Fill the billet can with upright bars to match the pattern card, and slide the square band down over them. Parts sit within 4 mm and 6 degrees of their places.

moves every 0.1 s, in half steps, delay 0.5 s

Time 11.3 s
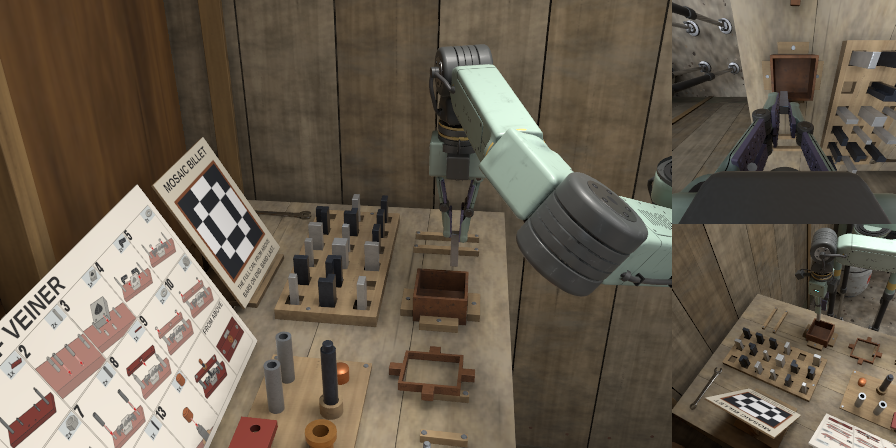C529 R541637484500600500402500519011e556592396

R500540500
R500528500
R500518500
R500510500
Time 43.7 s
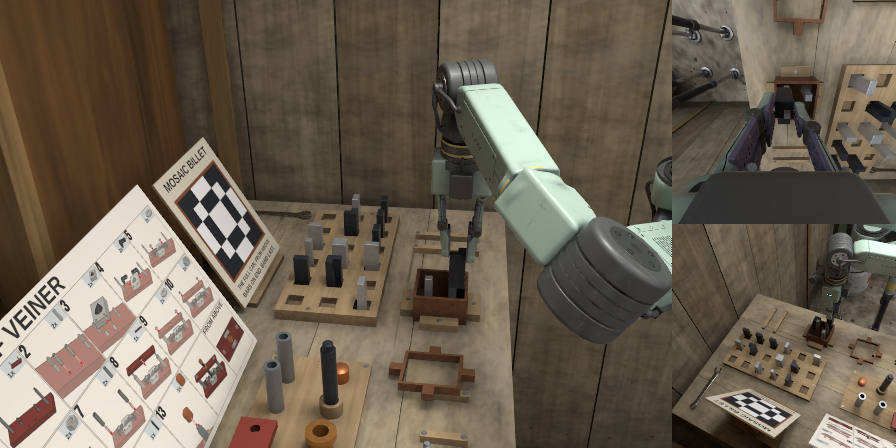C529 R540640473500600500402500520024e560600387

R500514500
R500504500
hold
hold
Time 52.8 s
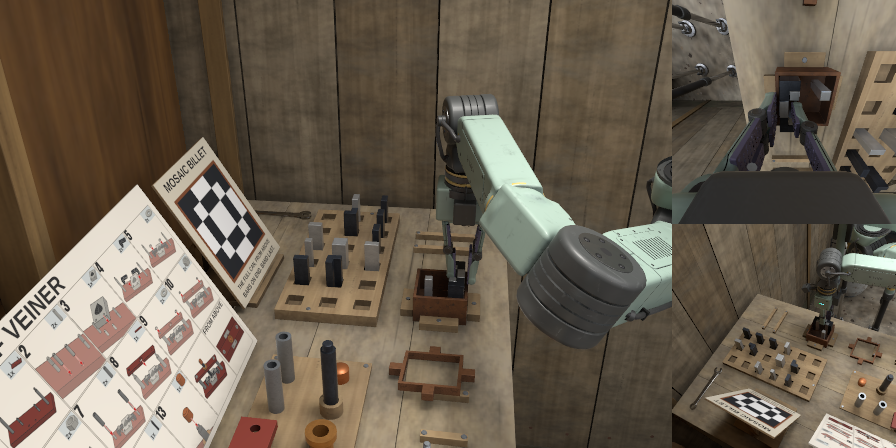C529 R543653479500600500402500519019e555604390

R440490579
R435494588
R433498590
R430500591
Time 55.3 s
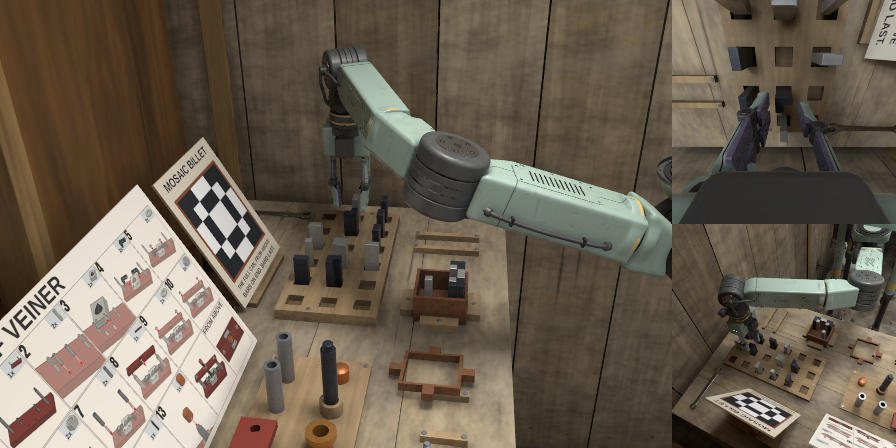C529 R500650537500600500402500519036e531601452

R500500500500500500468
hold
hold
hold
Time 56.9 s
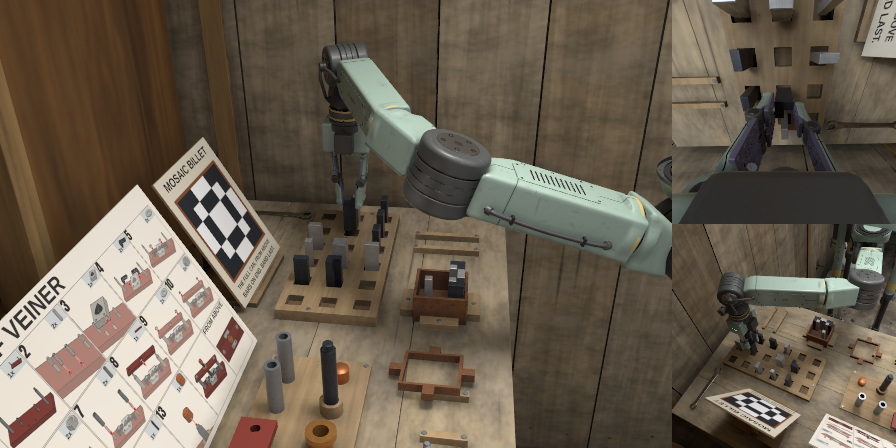C529 R501647536500600500403500523024e531601452

R527492444500538500500
R527498444499538497500
R525498443499536497500
R527500442498538499500
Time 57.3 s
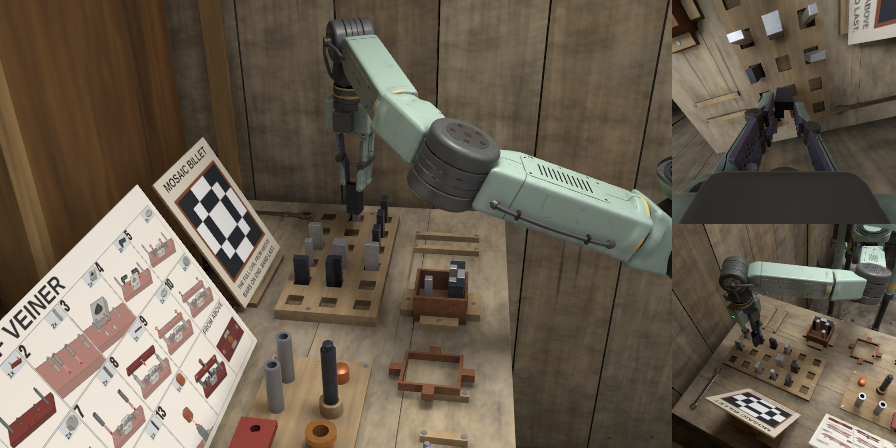C529 R503636531500600500412500548024e533596450

R527500444500538500500
R526500445501538498500
R527498444499538497500
R527498444498536499500e517508447
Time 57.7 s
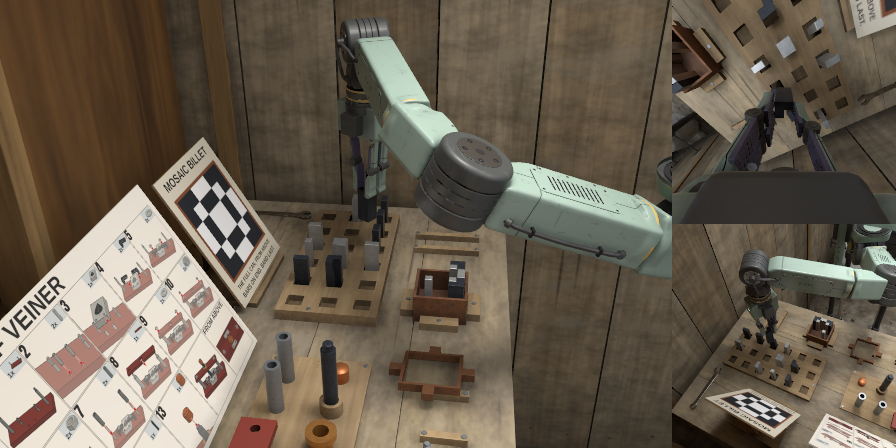C529 R509635519500600500429500570024e534596437

R527498444498536499500e529488444
R526498441498538499500e529494444
R527498442498538499500e526506445
R527500444501538498500e535496444
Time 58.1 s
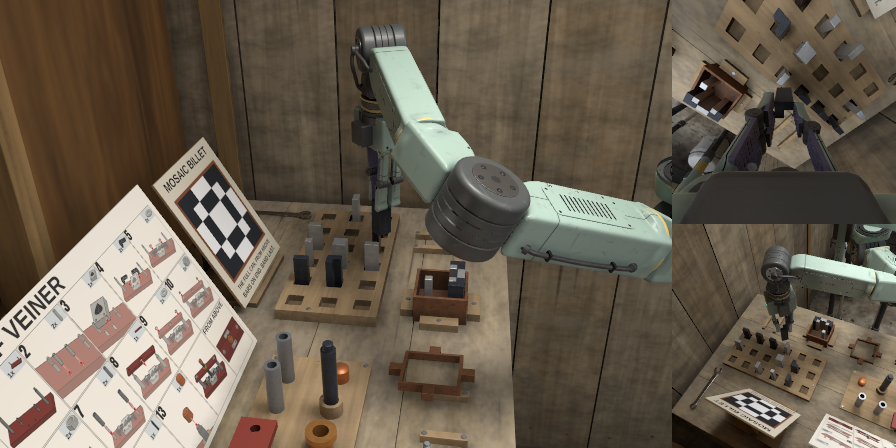C529 R514635507499600501451499587024e536599424

R527500444501538498500e539492445
R527500444498538499500e531506451
R526502445498536499500e533508452
R522506452498530499500e540492456
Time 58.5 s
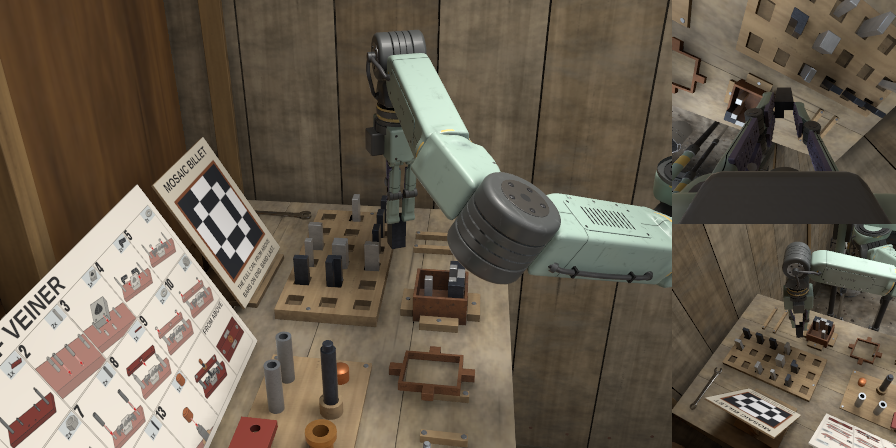C529 R519635495499600500477500597024e541599412

R519506462500524500500e533498464
R511508474500514500500e518506476
R504508487
R501506496
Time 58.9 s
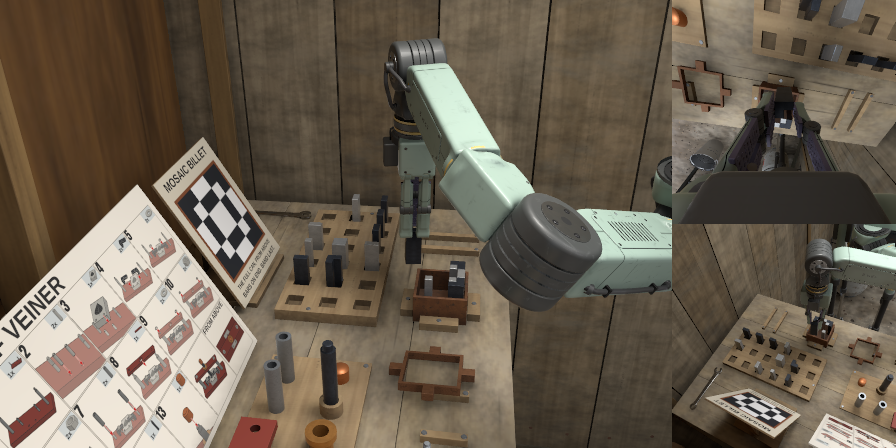C529 R525635483499600500505500600024e548600401

hold
hold
hold
R500498500
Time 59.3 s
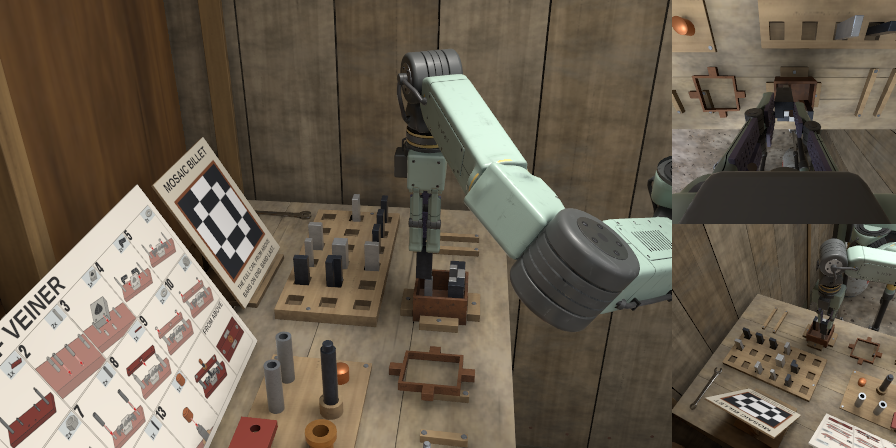C529 R528637475499600500519500598024e554600393

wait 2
R500500500
R500502500501500498500
R500508500
R500512500
R500518500
R500526500
R500536500
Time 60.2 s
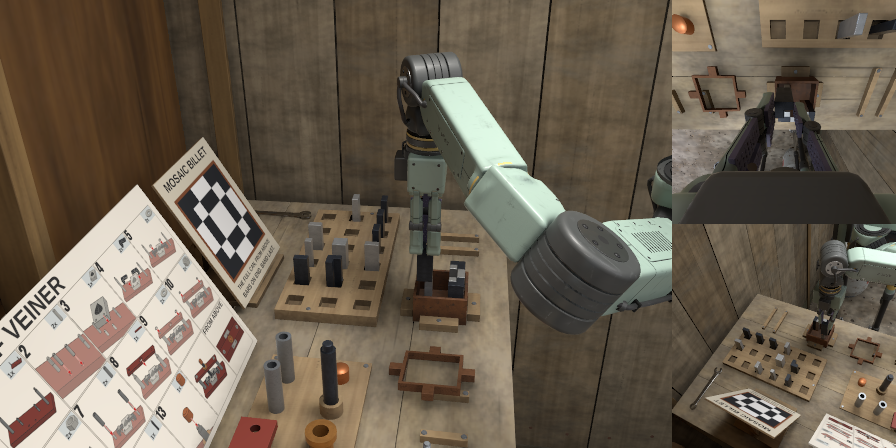C529 R528638475500600500519500598024e554601392

R500542500
R500544500
R500542500
R500530500
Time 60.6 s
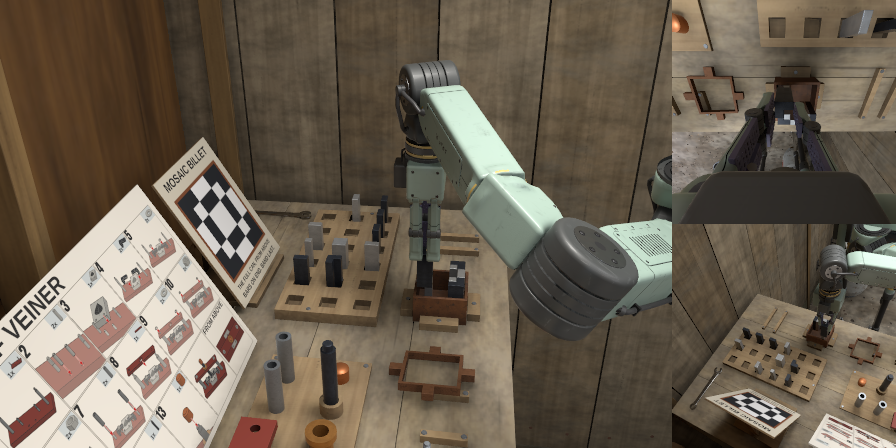C529 R528641475500600501519499598024e554602392

R500516500
hold
hold
hold
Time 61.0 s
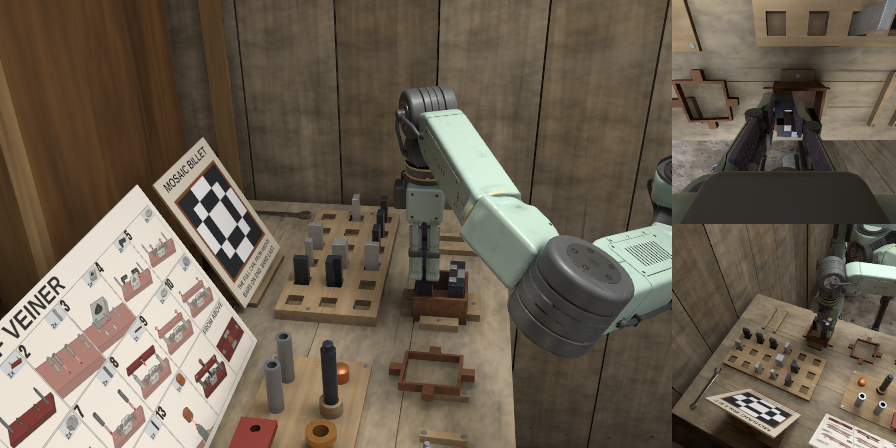C529 R528650475500600500519500598024e553607390

R500500500500502500510
R500500500500502500507
hold
hold
R500494500
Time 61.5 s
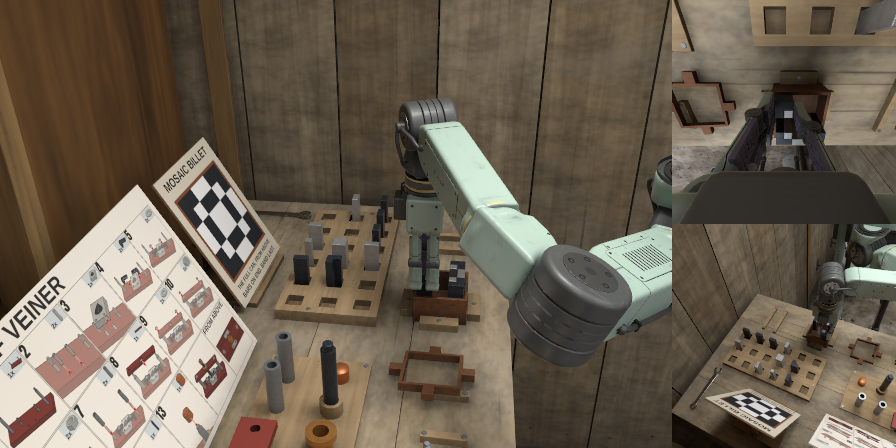C529 R528653475500600501519499598024e553609390

R500482500
R487474508500500500493
R464476526
R439484545
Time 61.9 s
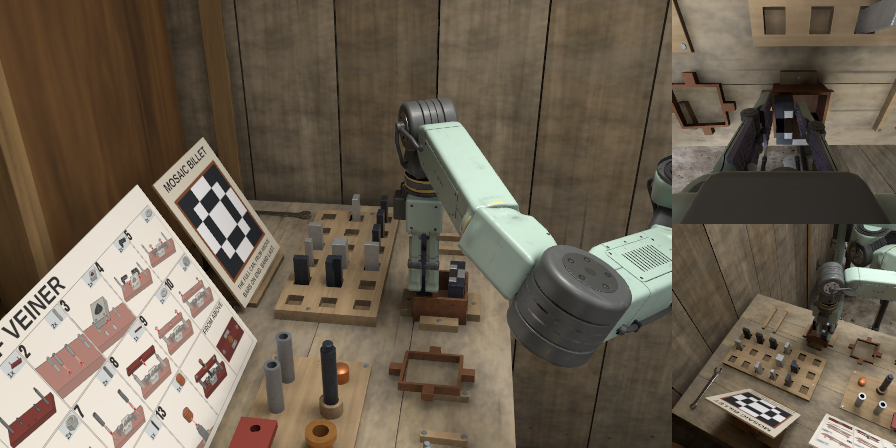C529 R528653475500600501520499598031e553609390

R423492557
R414496563499498502500
R411498568
R411500566
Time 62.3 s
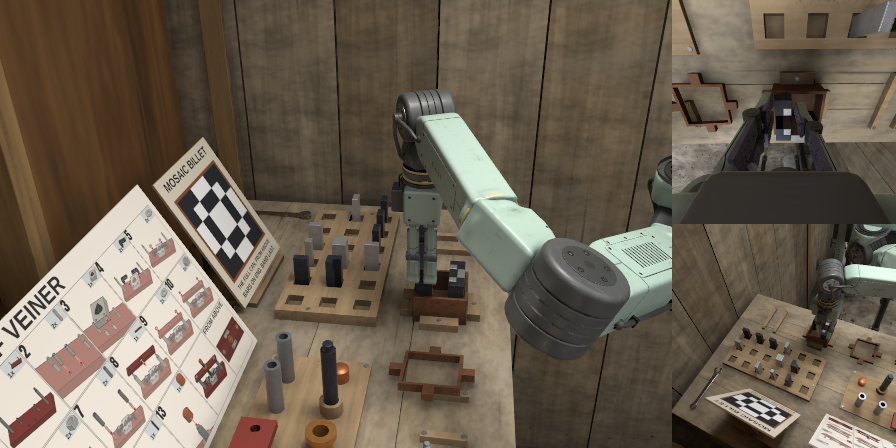C529 R526649477500600501520499598024e553608391

R409500567
R411502566
R414502563
R428506554
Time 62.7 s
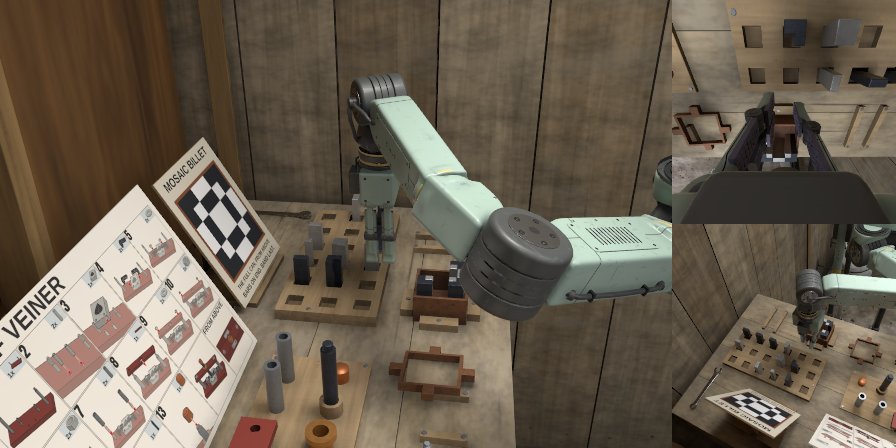C529 R510648489501600500519500598024e543605404

R445510539
R467512523
R482512511
R492508506499500502500
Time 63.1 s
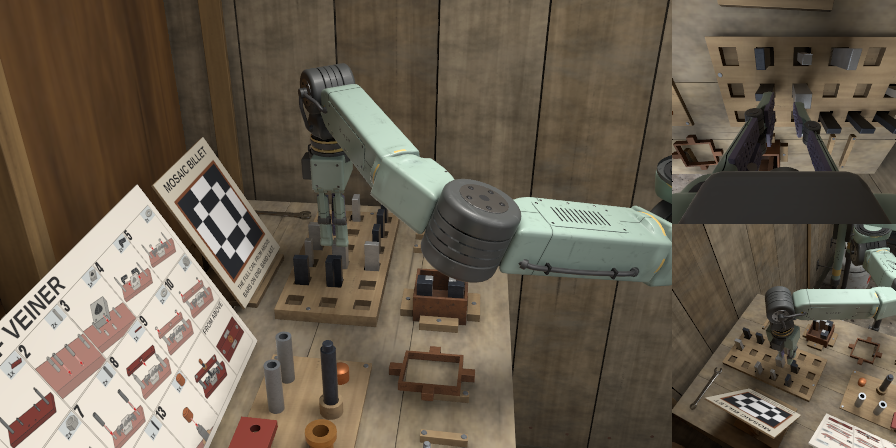C529 R492648503501600500519500598024e534605423

R497504501
hold
hold
R500500500
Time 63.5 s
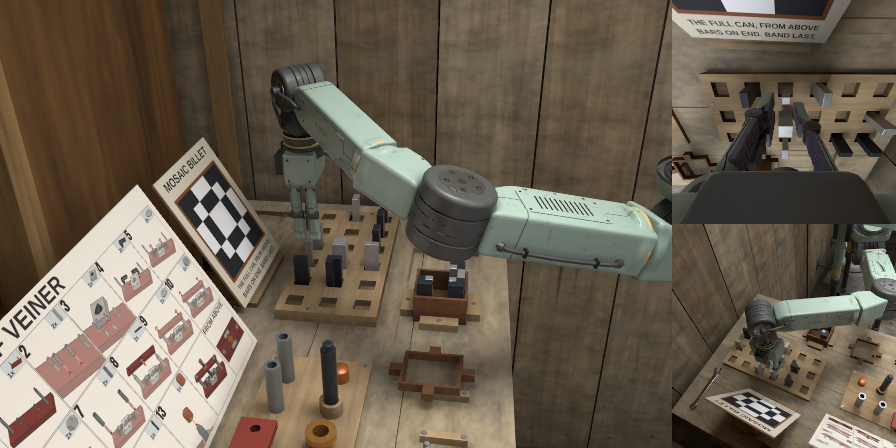C529 R482649510501600500519500598024e531606436

hold
hold
R500510500
R499518502500498500495
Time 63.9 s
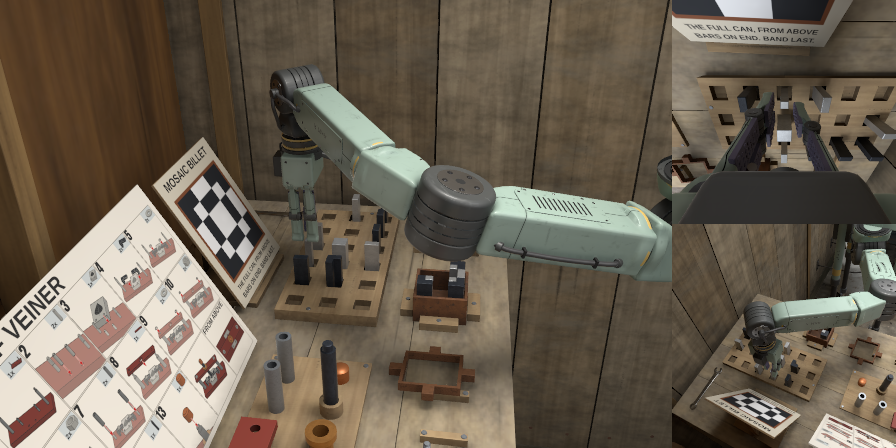C529 R481650511500600500519500598024e530607437

R499520502
R500512500
R500506500
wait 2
R500500500500500500481
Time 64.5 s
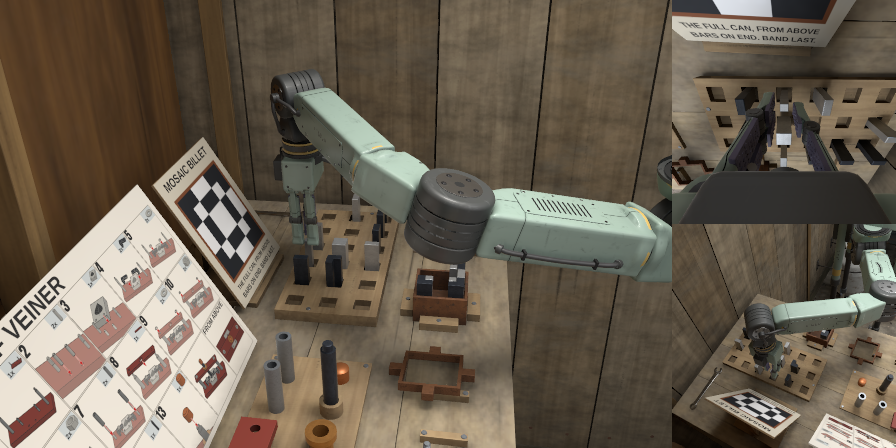C529 R481653511500600500518500598020e530608437

hold
hold
hold
hold
hold
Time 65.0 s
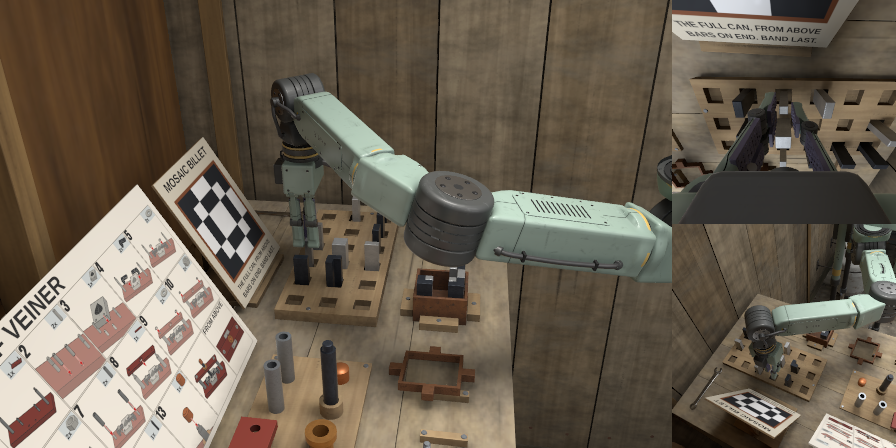C529 R481654511500600500518500598019e530609437

hold
hold
R500498500
R500486500
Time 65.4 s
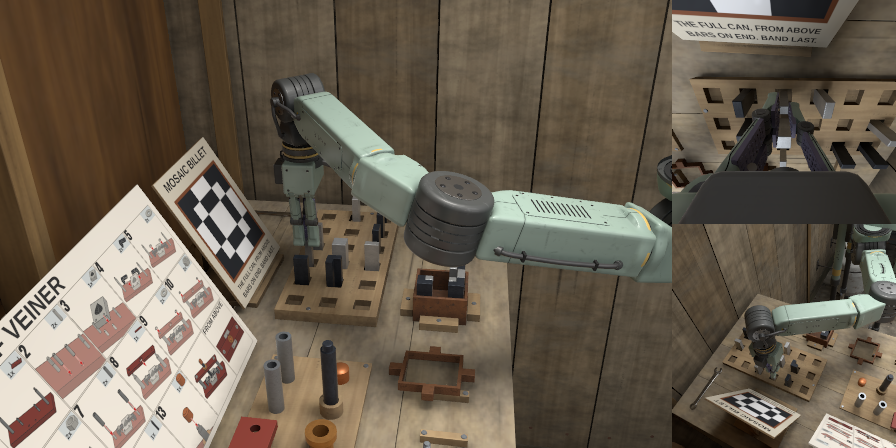C529 R481654511500600500518500598012e530609437

R500470500
R503446499
R508428494
R525426487
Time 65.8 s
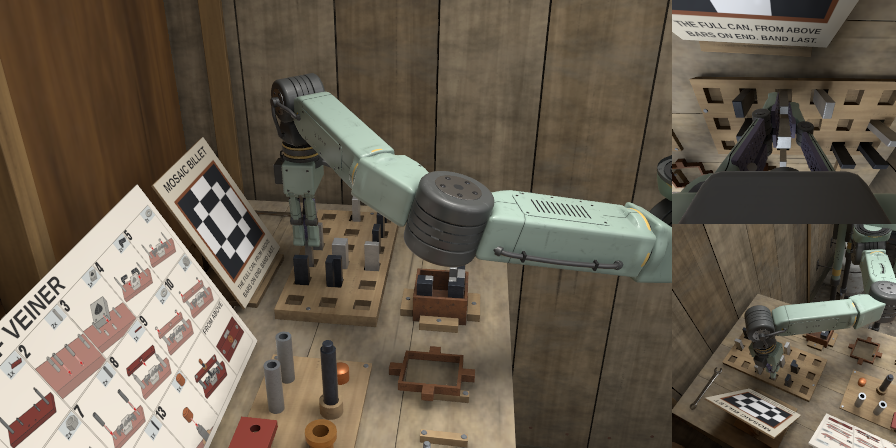C529 R481654511500600500518500598011e530609437

R543442478
R565464469
R583482460
R593494454
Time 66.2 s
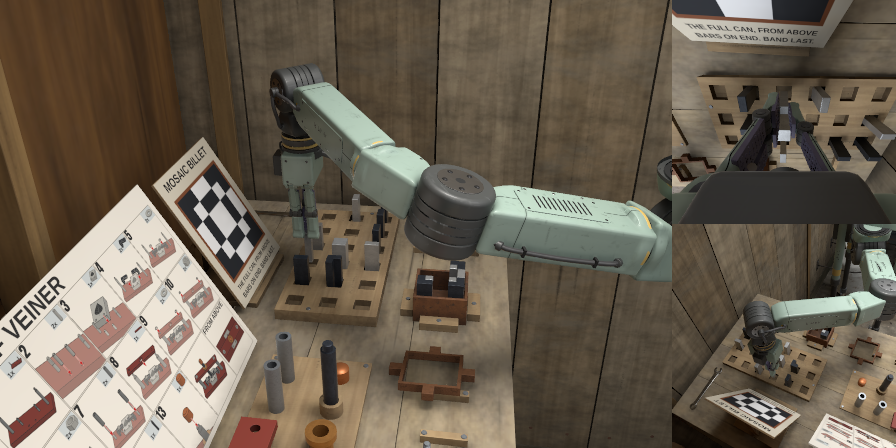C529 R481648511500600500518500598011e531606438

R600498453
R602500451e537492424
R602500451
R600500453
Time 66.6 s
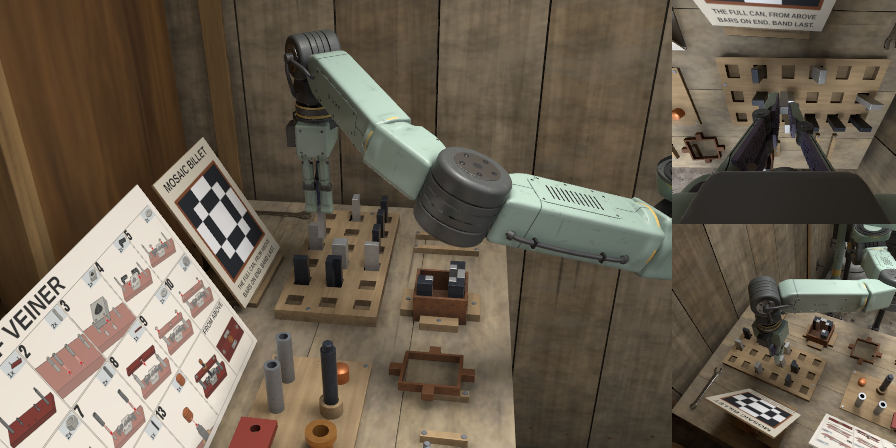C529 R490636507499600500518500598011e534599432

R590502456
R570508466499502497500
R547510478
R525510487
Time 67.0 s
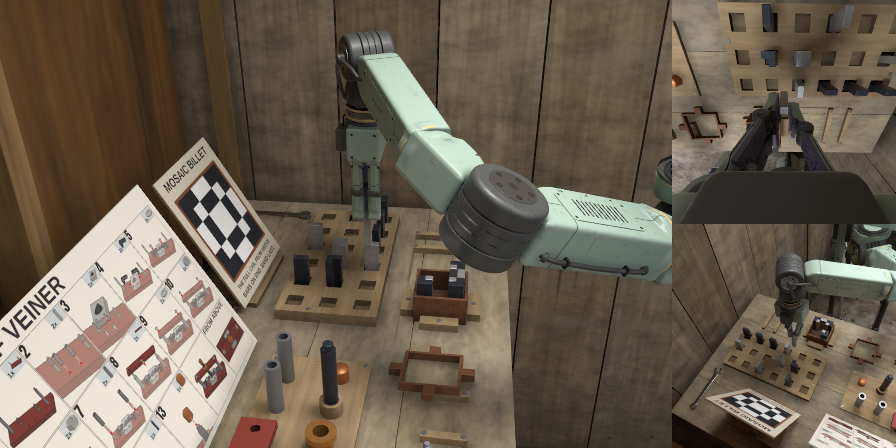C529 R510635497499600500518500598011e540598415

R515510494501500498500
hold
hold
R500500500
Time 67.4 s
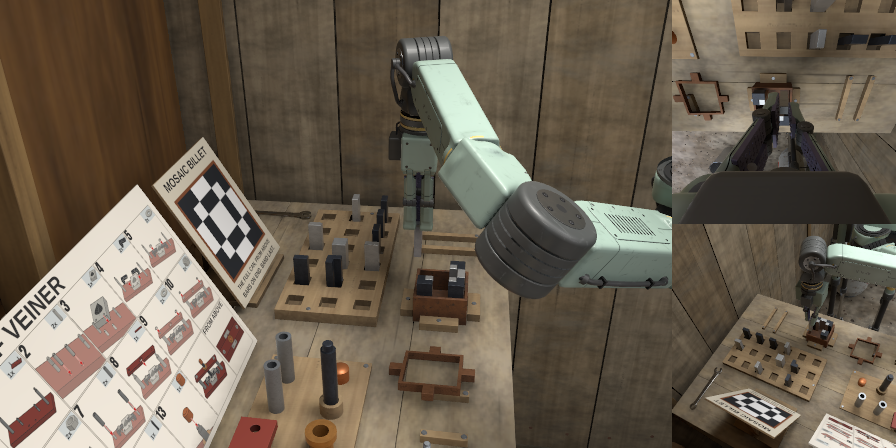C529 R528635487499600500519500598011e548598402

hold
hold
R500508500
R500516500
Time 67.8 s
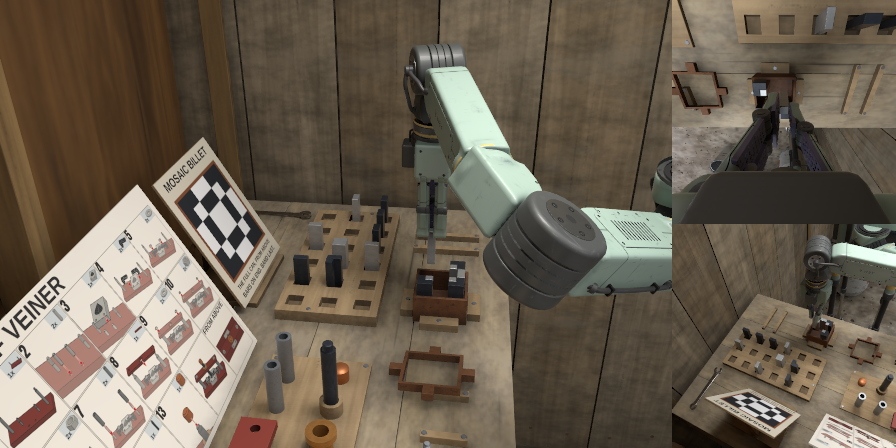C529 R532637486500600500519500598011e549599400

R500532500
R500542500
R500550500
R501550498
R500540500502500501500
R500528500
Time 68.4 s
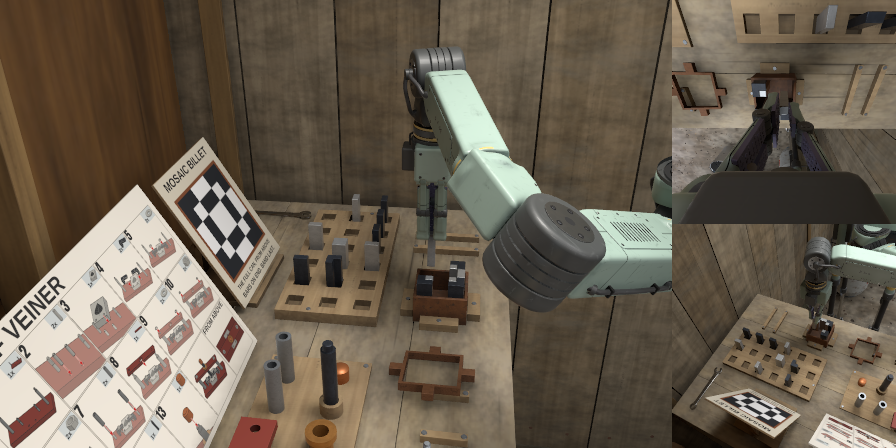C529 R532639486500600500519500598011e549600400

R500518500
R500510500
hold
hold
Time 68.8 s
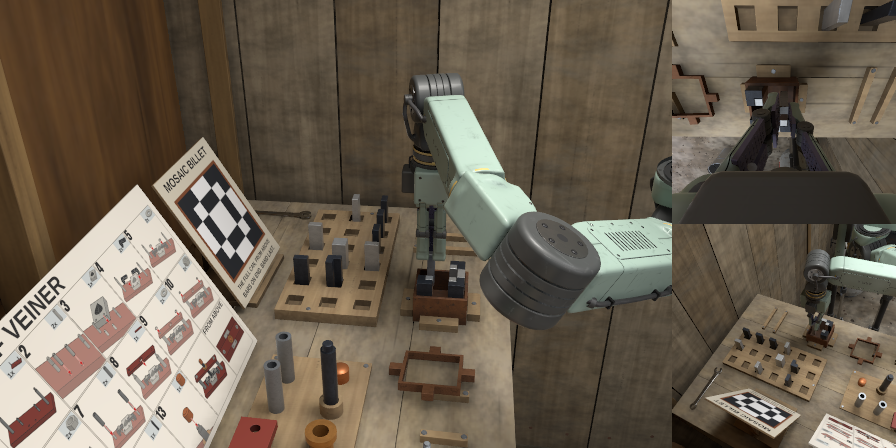C529 R532649486500600500519500598011e548605398

R500500500500500500510
R500500500500500500508
hold
hold
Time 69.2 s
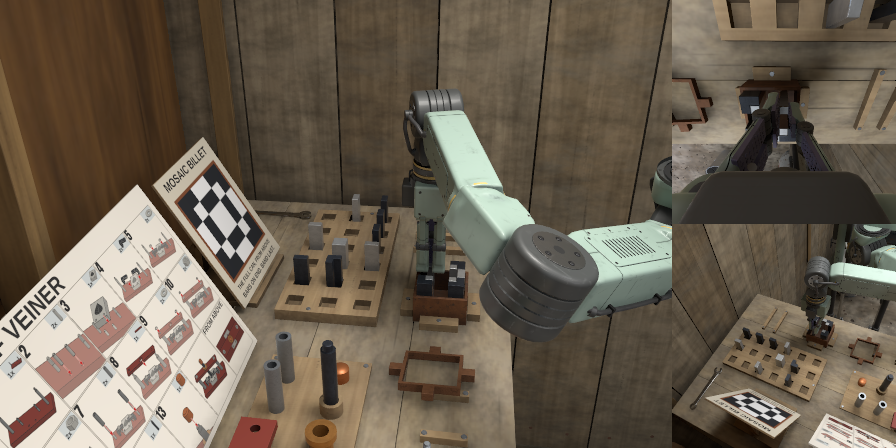C529 R532653486500600500519500598011e547607397

R500498500
R500488500
R496478501500500500517
R473474504e496484513
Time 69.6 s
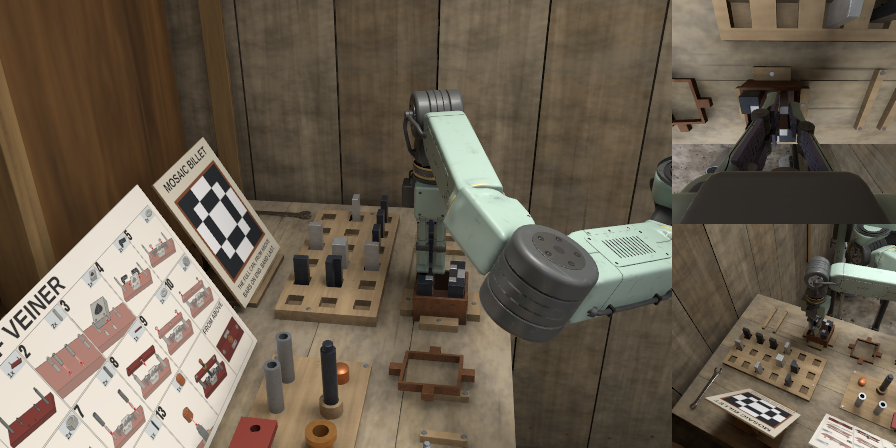C529 R532653486500600500519500598016e547607397

R446480510e488486523
R421488516
R408494518
R401496520
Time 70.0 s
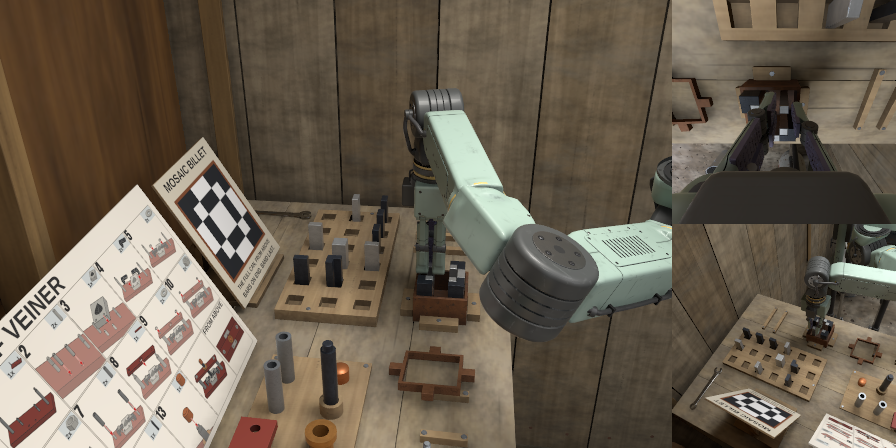C529 R532653486500600500519500598019e548607398

R401500520
R405502520499500502500
R415504516
R437508513499500502500
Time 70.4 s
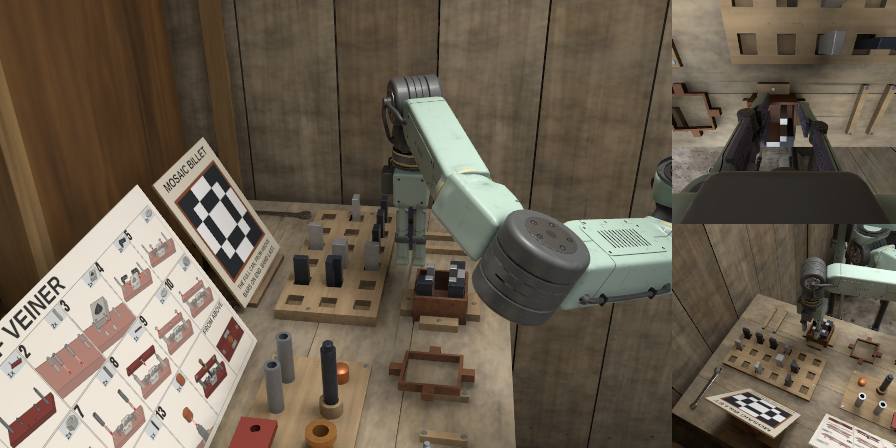C529 R522648488500600500519500598036e545605402

R458510507
R477512505
R489510503
hold
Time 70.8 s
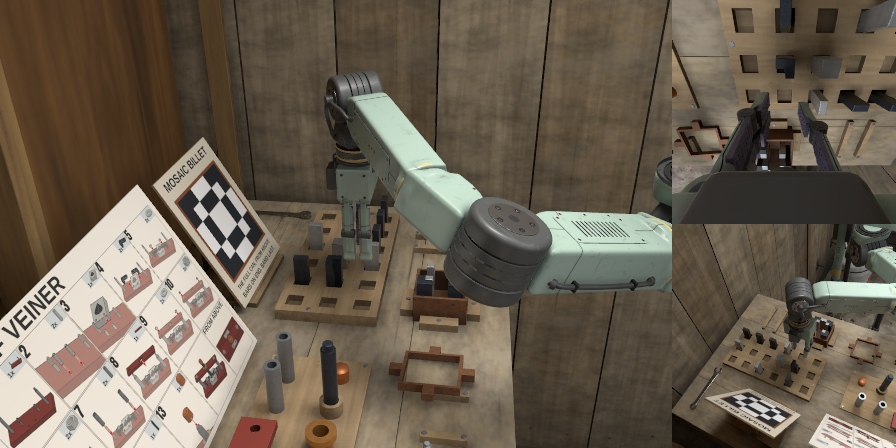C529 R501648492501600500519500598036e539606412

hold
R500500500
hold
hold
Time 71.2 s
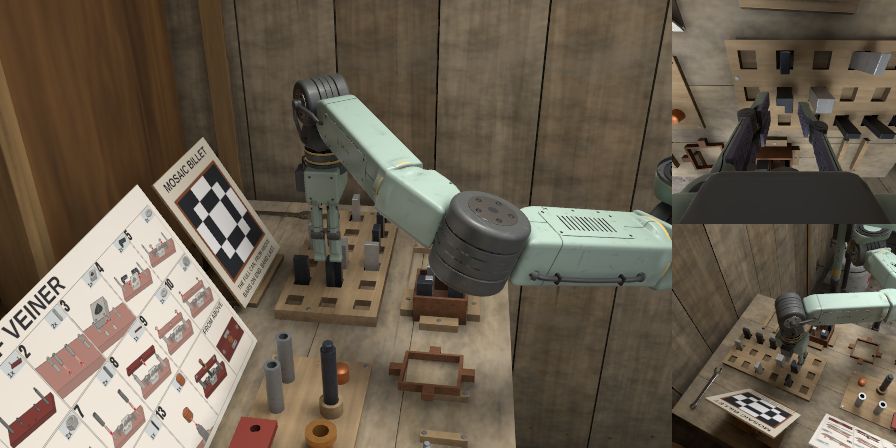C529 R491650494501600500519500598036e536607418

R500510500
R500518500500500500495
R500520500
R500512500
R500506500
hold
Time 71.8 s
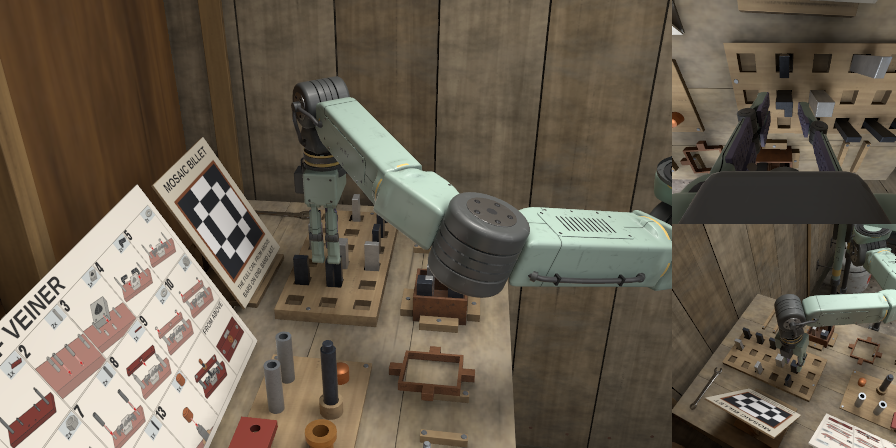C529 R491650494500600500519500598036e536607418

hold
R500500500500500500469
hold
hold
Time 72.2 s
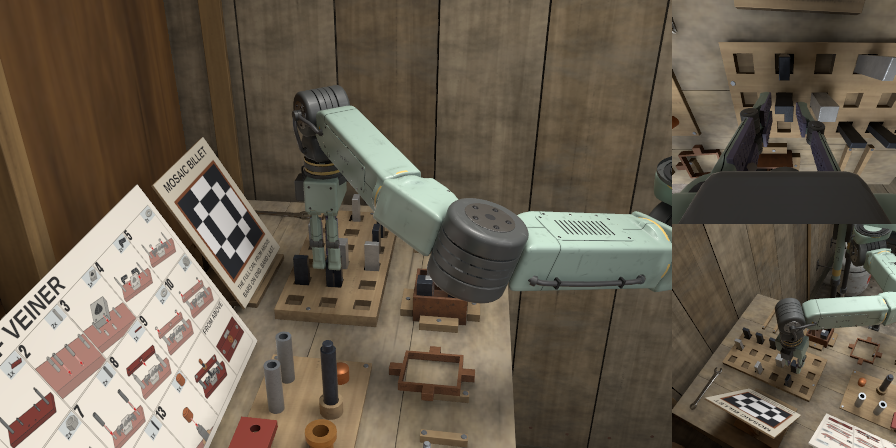C529 R491654494500600500519500598031e535609418

hold
hold
hold
hold
hold
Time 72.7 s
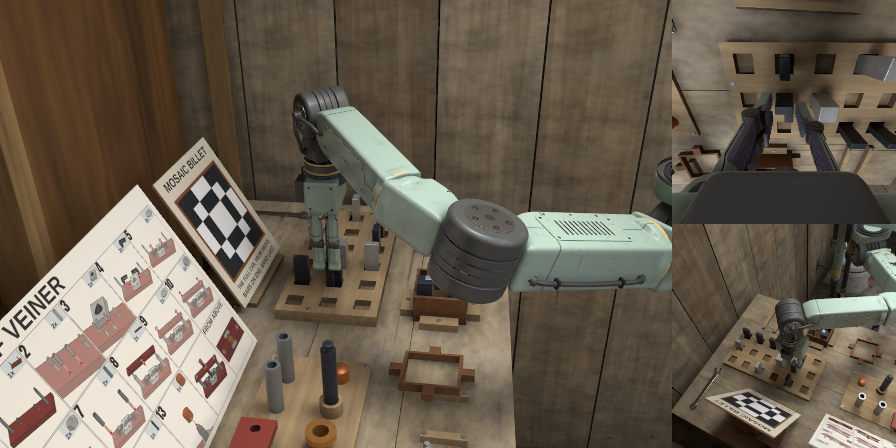C529 R491654494500600500519500598027e535609418

R500492500
R500480500
R502458501
R504438501
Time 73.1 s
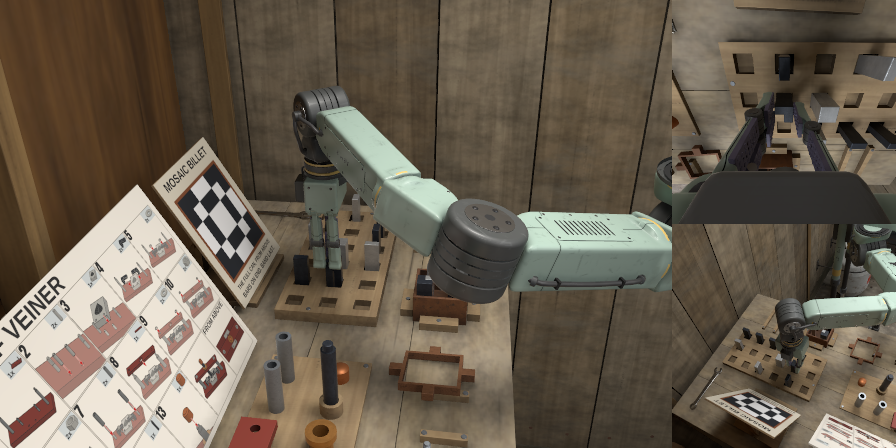C529 R491654494500600500519500598024e535609418

R513428498
R525434495
R543448491
R560468490
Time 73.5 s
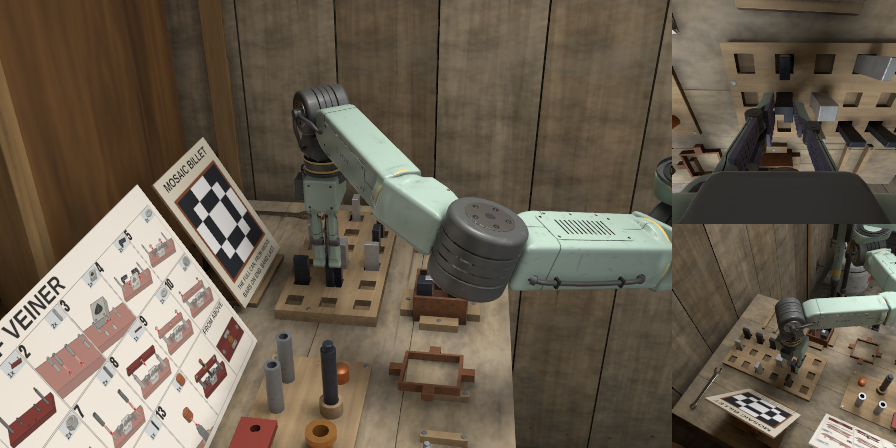C529 R491652494500600500519500598024e536608418

R578484487
R593494486
R598498484
R600500482
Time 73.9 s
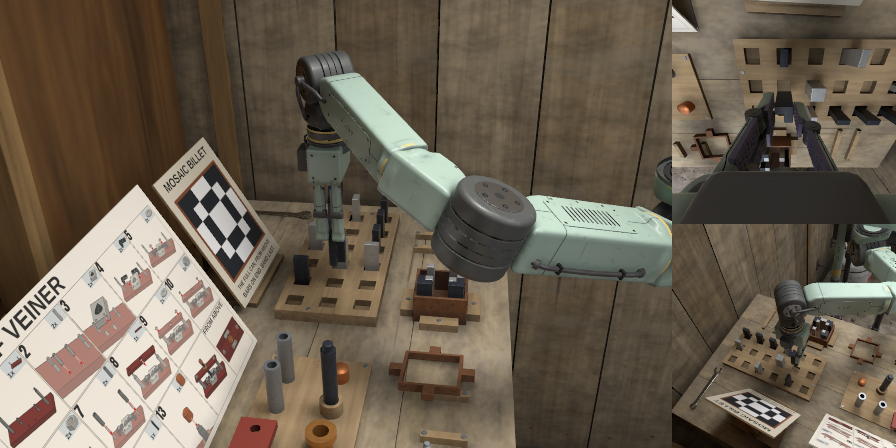C529 R493639494500600500519500598024e537602418

R585504486e524494466
R562508491e518494476
R539510496
R520510498
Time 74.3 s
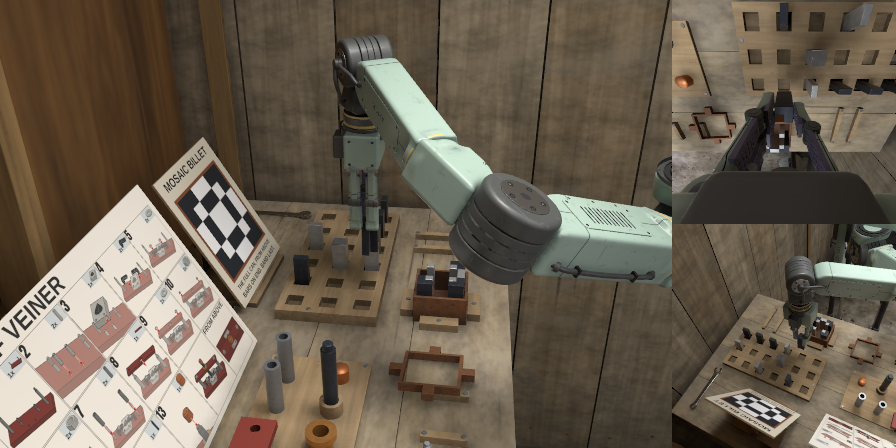C529 R509635491499600500519500598024e542599411

R509506499
hold
R500500500
hold
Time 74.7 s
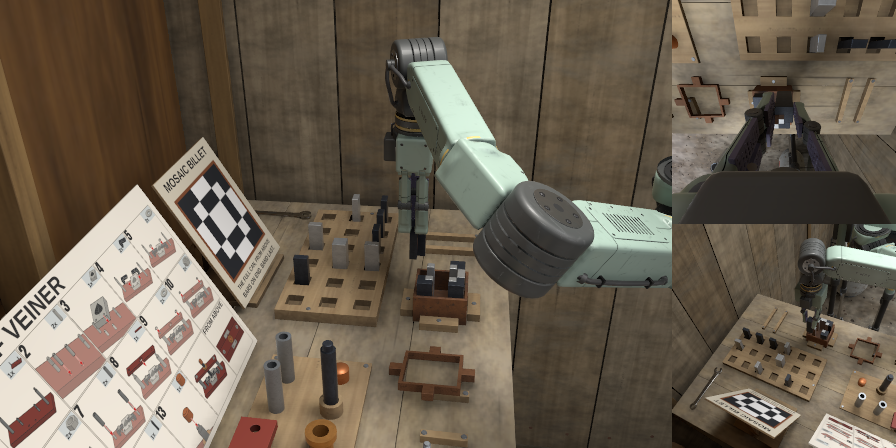C529 R526636488499600500519500598024e547598403

hold
hold
R502500501498500499500
R502502501496500501500
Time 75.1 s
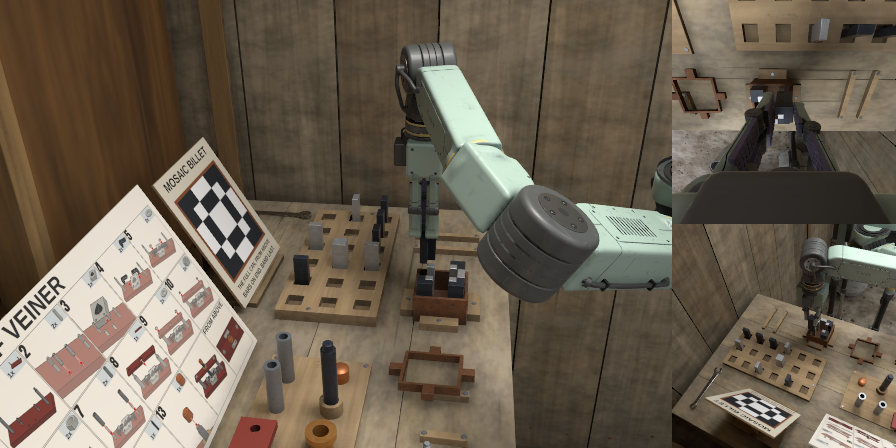C529 R529637488500600500519500598024e548598402

R501506503
R500512500
R500520500
R500528500
R500536500
R500542500
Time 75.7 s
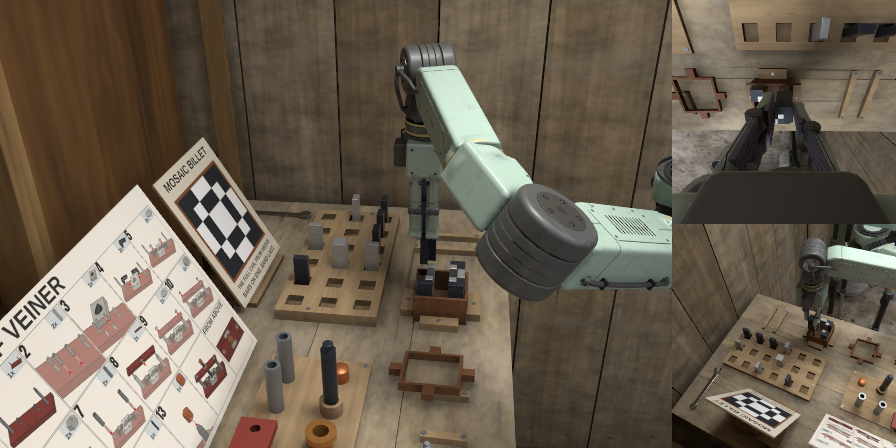C529 R529638488500600498519502598024e547598403

R501544498
R500542500
R500530500
R500516500
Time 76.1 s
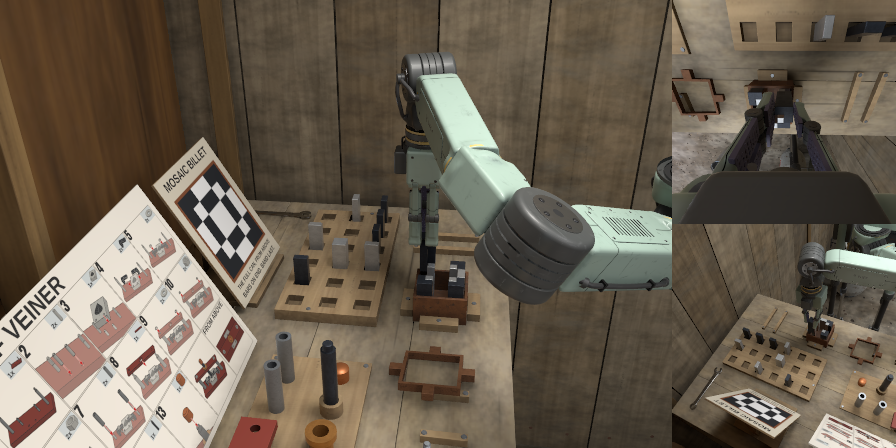C529 R529642488500600498519502598024e547599403

hold
hold
hold
R500500500500500500510
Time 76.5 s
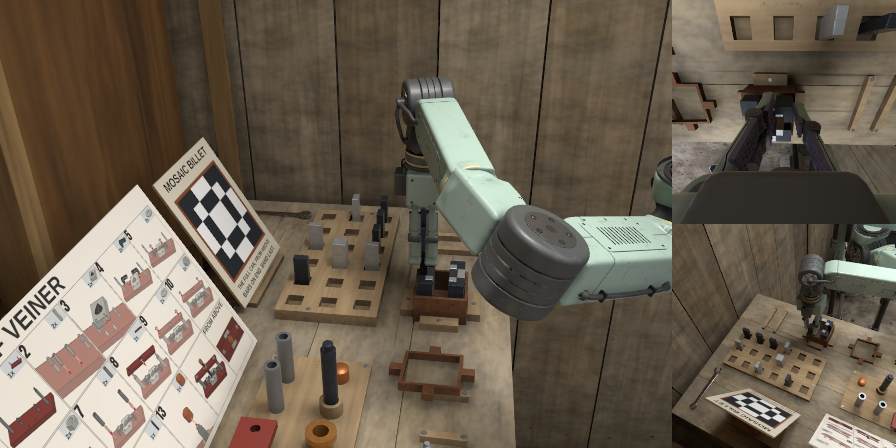C529 R529651488500600498519502598024e546604401

R500500500500500500507
hold
hold
R500492500
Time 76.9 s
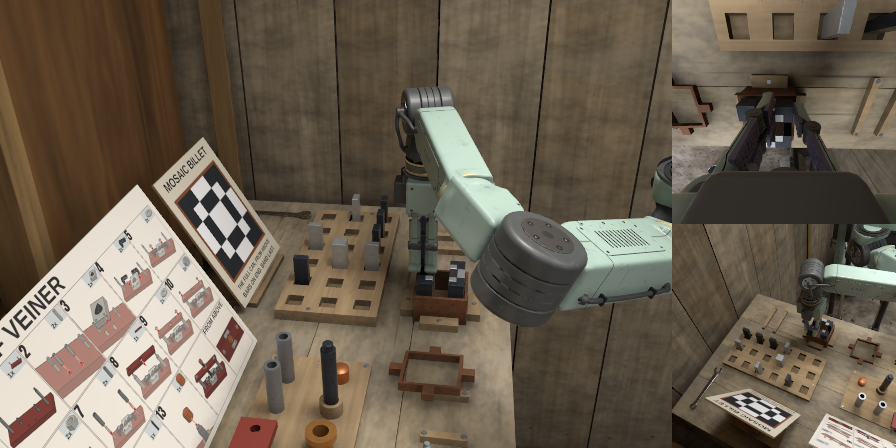C529 R529653488500600498519502598024e546605401

R500480500
R488476511500500500493
R465480529
R443486547
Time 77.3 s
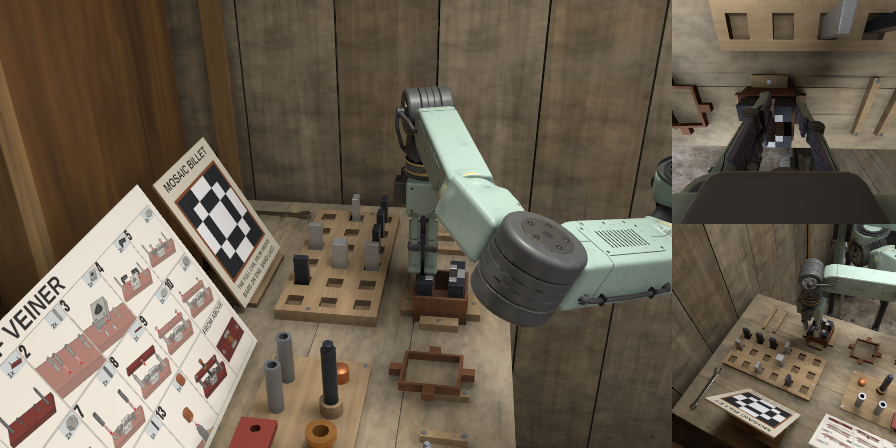C529 R529653488500600498519502598031e546605401

R426490560
R417494568502500501500
R412498570
R412502570
